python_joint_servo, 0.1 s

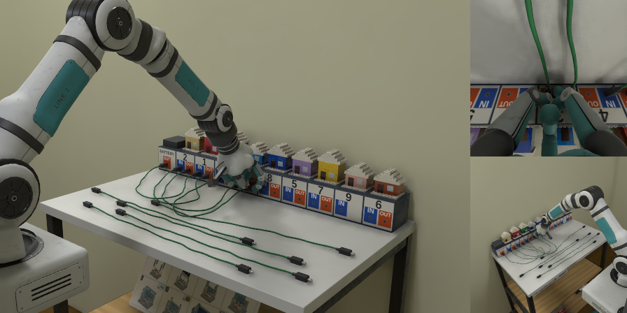R joints -2 36 93 -3 17 -31, 778 21 30, 55 0 -83, 67 59 45, 20, tips 0 13 126, -14 9 108, 16 3 142, 15 -19 82, -18 -13 144. Torso joints 541. Base. Camera -357 -831 504, 76 60 -27, 62 -78 2
arm.servo_j([-0.034, 0.635, 1.628, -0.053, 0.290, -0.549])
arm.gripper.move(0.020)
arm.move_thumb(0.000, 0.013, 0.126)
arm.move_index(-0.014, 0.009, 0.108)
arm.move_middle(0.016, 0.003, 0.142)
arm.move_ring(0.015, -0.019, 0.082)
arm.move_little(-0.018, -0.013, 0.144)
torso.move(0.541)
base.move(0.000, 0.000, 0.000)

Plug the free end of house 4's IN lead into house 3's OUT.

arm.servo_j([-0.034, 0.621, 1.648, -0.051, 0.300, -0.550])
arm.gripper.move(0.031)
arm.move_thumb(0.000, 0.028, 0.100)
arm.move_index(-0.020, 0.007, 0.094)
arm.move_middle(0.018, 0.013, 0.141)
arm.move_ring(0.013, -0.017, 0.093)
arm.move_little(-0.018, -0.012, 0.143)
